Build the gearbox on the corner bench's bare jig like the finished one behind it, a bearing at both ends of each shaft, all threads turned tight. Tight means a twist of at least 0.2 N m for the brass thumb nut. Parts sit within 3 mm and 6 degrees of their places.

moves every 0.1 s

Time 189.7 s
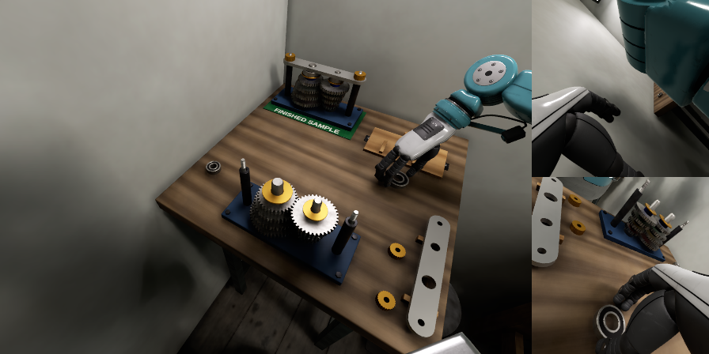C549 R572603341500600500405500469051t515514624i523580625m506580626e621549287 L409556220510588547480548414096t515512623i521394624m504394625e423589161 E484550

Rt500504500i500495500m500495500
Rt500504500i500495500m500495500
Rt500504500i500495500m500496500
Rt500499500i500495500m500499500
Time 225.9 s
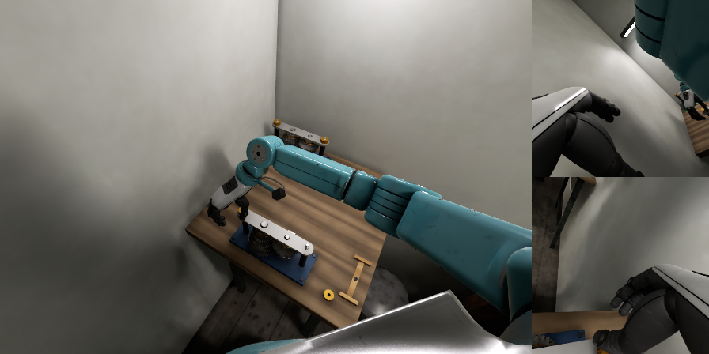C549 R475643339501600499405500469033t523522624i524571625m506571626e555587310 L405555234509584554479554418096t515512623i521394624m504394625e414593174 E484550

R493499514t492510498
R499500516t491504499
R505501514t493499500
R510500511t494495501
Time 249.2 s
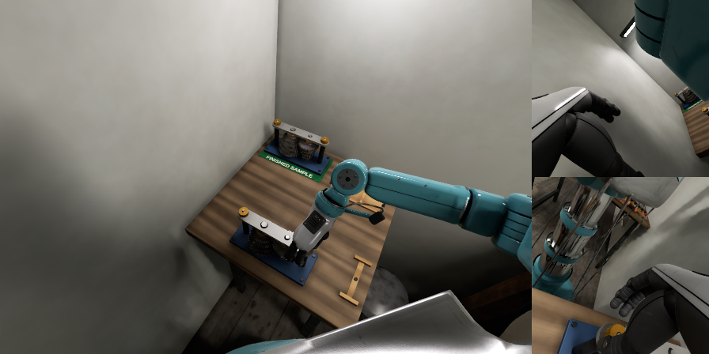C549 R523643313500600500421500439039t515515625i524570626m506570625e599581296 L405555234509584553479554418096t515512623i521394624m504394625e414593174 E484550

R489499489t502507499
R486500494t500509499
R485500500t498510499
R486499506t496508499
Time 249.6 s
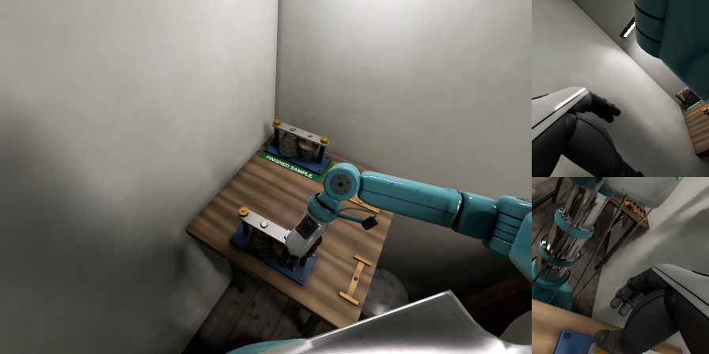C549 R519643311501600499421500439034t521520624i524570626m507570625e597583297 L405555234509584554479554418096t515512623i521394624m504394625e414593174 E484550

R488499511t493507499
R493500515t492502500
R500500516t492498500
R506500515t494494501
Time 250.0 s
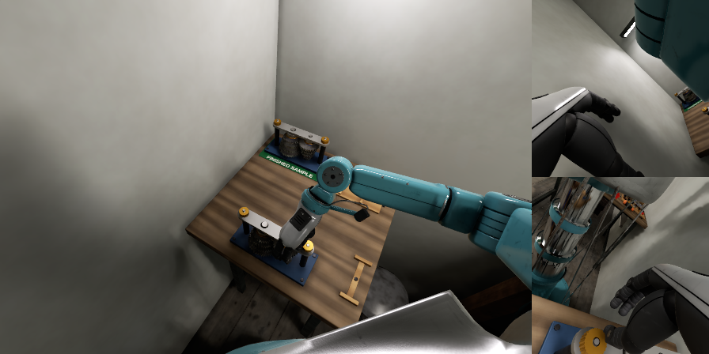C549 R516642316500600500421500439024t514531623i524570626m507570625e594584299 L405555234509584553480554418096t515512623i521394624m504394625e414593174 E484550

R511500511t496492501
R514501507t499490502
R514501500t501490502
R514501495t503491501
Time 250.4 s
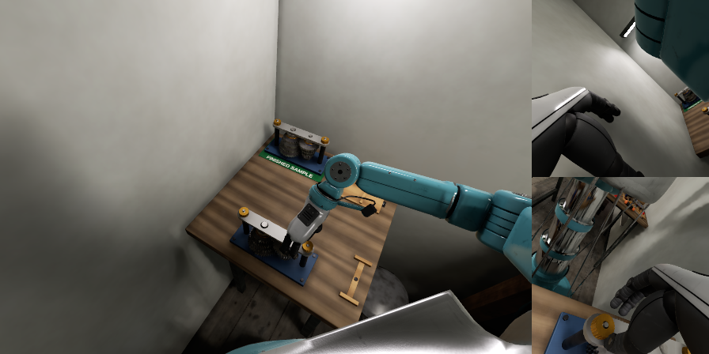C549 R521642318500600500421500439033t508522624i524570626m507570625e596583298 L405555234509584553480554418096t515512623i521394624m504394625e414593174 E484550

R511500490t506494501
R506500486t507498500
R500500486t508501500
R495500487t507504500
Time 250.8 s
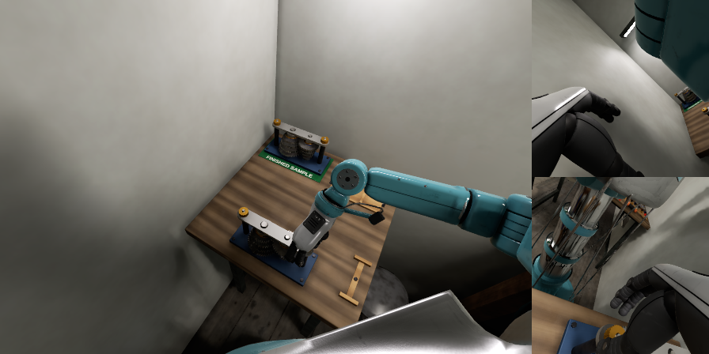C549 R523643314500600500421500439041t513514625i524570626m507570625e599582296 L405555234509584553479554418096t515512623i521394624m504394625e414593174 E484550

R490500490t505507500
R486500494t502509499
R485499499t499510499
R486499505t496511499
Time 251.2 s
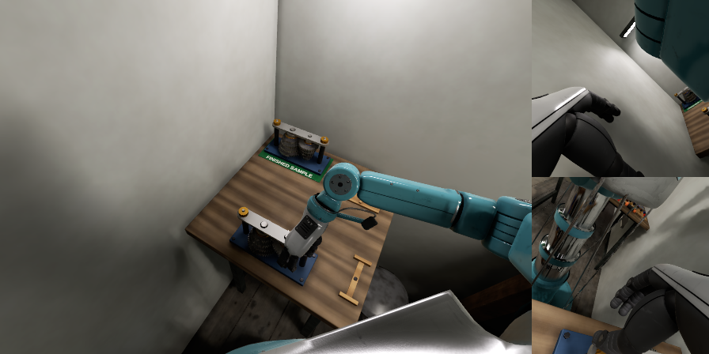C549 R518643311500600499421500439034t523521624i524570626m507570625e597583297 L405555234509584554479554418096t515512623i521394624m504394625e414593174 E484550

R489499511t493508499
R493500515t491503500
R500500516t491499500
R506501515t493495501
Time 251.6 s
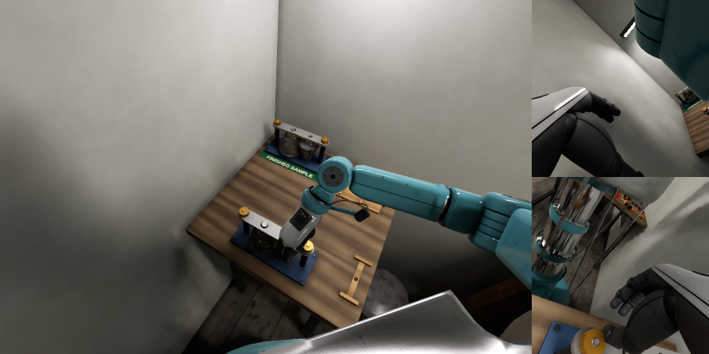C549 R516642315500600500421500439024t516531623i524570626m507570625e594584299 L405555234509584553480554418096t515512623i521394624m504394625e414593174 E484550

R511501511t495492501
R514501507t498490502
R515500501t501490502
R514500495t503491501
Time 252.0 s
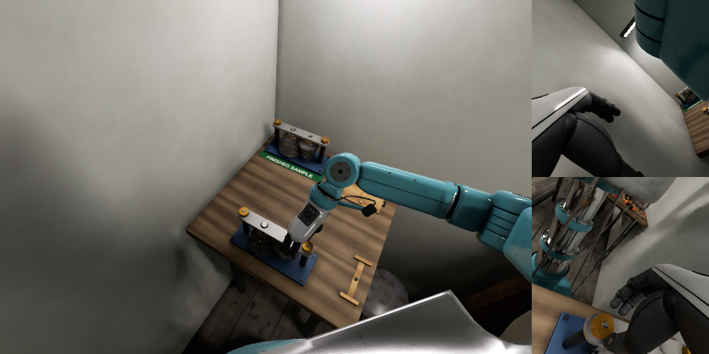C549 R520642318500600500421500439031t509524624i524570626m507570625e596583298 L405555234509584553480554418096t515512623i521394624m504394625e414593174 E484550

R510500489t505494501
R506500486t507497500
R500500486t508501500
R495500486t507504500
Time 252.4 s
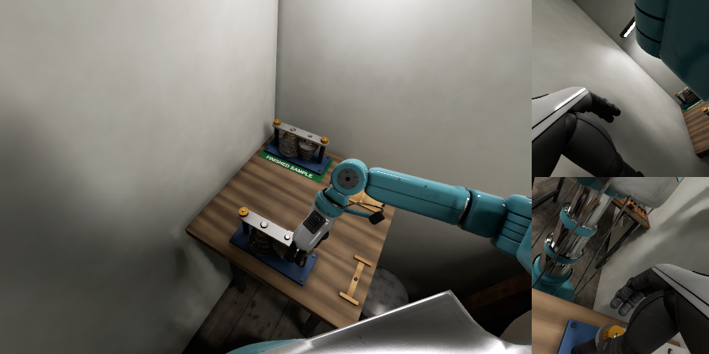C549 R523642313500600500421500439041t514513625i524570626m507570625e599582296 L405555234509584553479554418096t515512623i521394624m504394625e414593174 E484550

R490500489t505507500
R486500494t503509499
R485500500t500510499
R486499506t497510499
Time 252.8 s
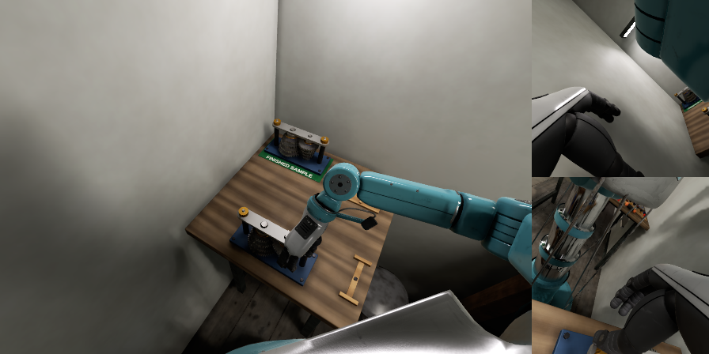C549 R518643311500600499421500439033t522521624i524570626m507570625e597584296 L405555234509584554479554418096t515512623i521394624m504394625e414593174 E484550

R489499512t494507499
R494500515t492503500
R500500516t492499500
R506501514t493495501
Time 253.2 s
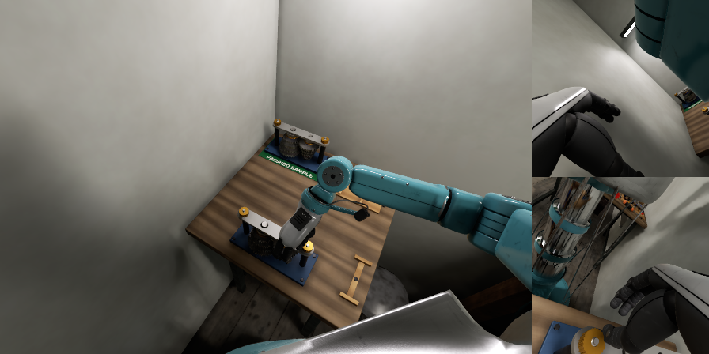C549 R516642316500600500421500439024t515531623i524570626m507570625e594584299 L405555234509584553480554418096t515512623i521394624m504394625e414593174 E484550

R511501510t495492501
R514501507t497490502
R515501501t500489502
R514500495t503490502
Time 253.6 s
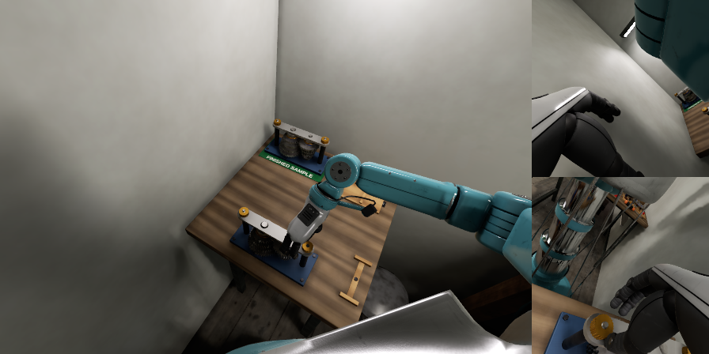C549 R520642318500600500421500439031t509524624i524570626m507570625e596583298 L405555234509584553480554418096t515512623i521394624m504394625e414593174 E484550

R511500490t505493501
R506500486t507497500
R500500485t507501500
R494500487t506504500
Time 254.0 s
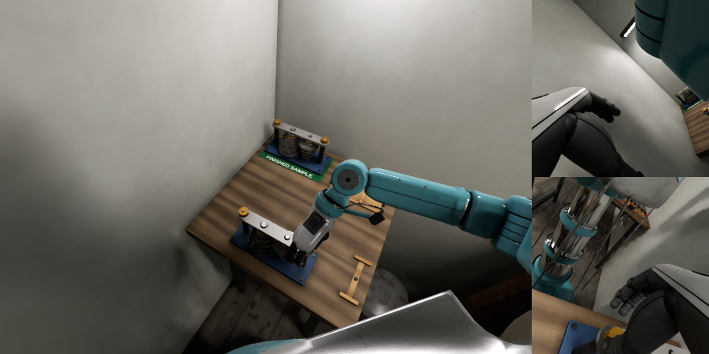C549 R523643313500600500421500439041t515514625i524570626m507570625e599582295 L405555234509584553479554418096t515512623i521394624m504394625e414593174 E484550

R490500491t504507500
R487500495t502509499
R485500500t499510499
R485499506t497509499
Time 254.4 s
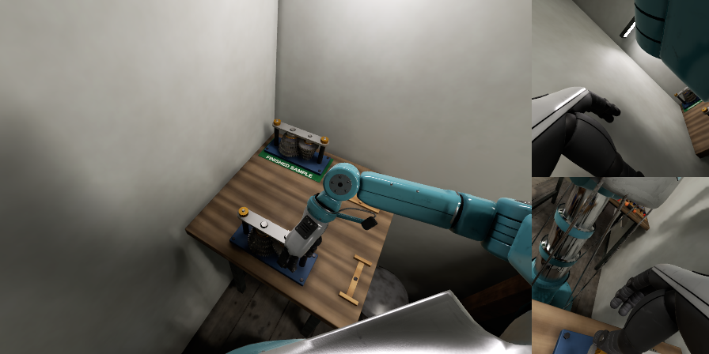C549 R518643311500600499421500439033t522521624i524570626m507570625e597584296 L405555234509584554479554418096t515512623i521394624m504394625e414593174 E484550

R489499512t494507499
R494500515t492503500
R500500516t492499500
R506500515t493496501
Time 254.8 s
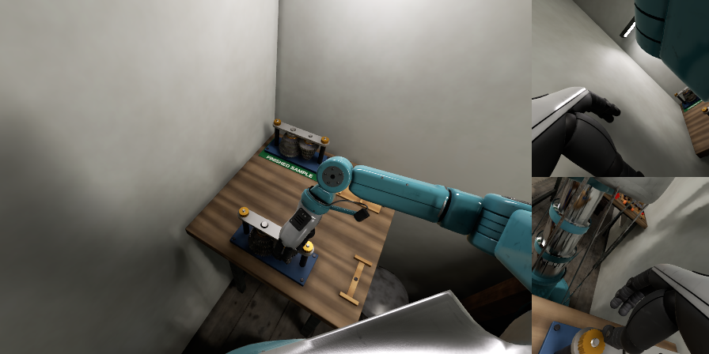C549 R516642315500600499421500439025t516530623i524570626m507570625e594585298 L405555234509584553479554418096t515512623i521394624m504394625e414593174 E484550

R511501511t495493501
R514501507t498491501
R515501501t501490501e511493498
R514501497t503490501
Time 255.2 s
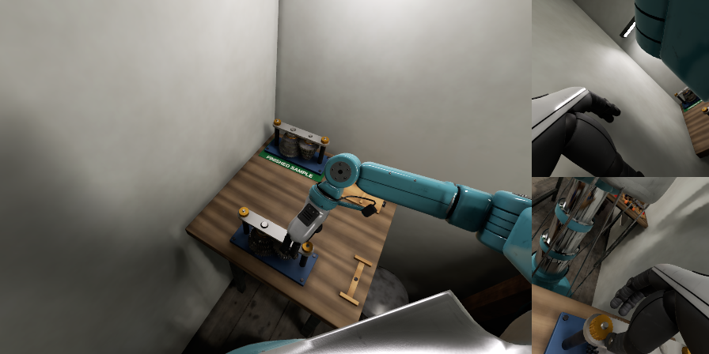C549 R520642318500600500421500439030t509525623i524570626m507570625e596583298 L405555234509584553480554418096t515512623i521394624m504394625e414593174 E484550

R513501497t505493501
R511500500t507497501
R506500502t505501501
Rt502505500
